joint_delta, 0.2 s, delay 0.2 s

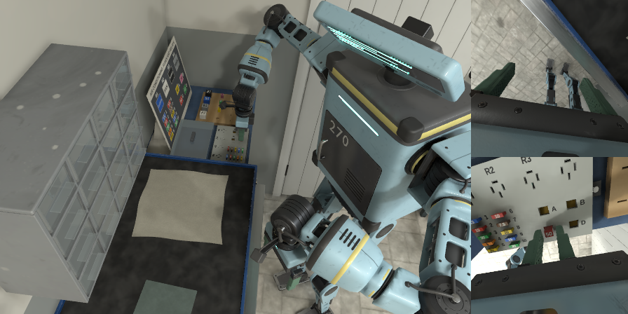R joints 60 93 -96 127 63 -56 72, 209 -440 44, 0 0 -100, -51 -86 0, 23. L joints 94 46 -84 110 90 -94 64, 415 207 251, 0 0 -100, 0 -100 0, 110. Torso joints 519. Base. Camera 727 544 1098, -31 -61 -73, -91 41 5

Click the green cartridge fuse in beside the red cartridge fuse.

R496566524434601532340502 B500500500
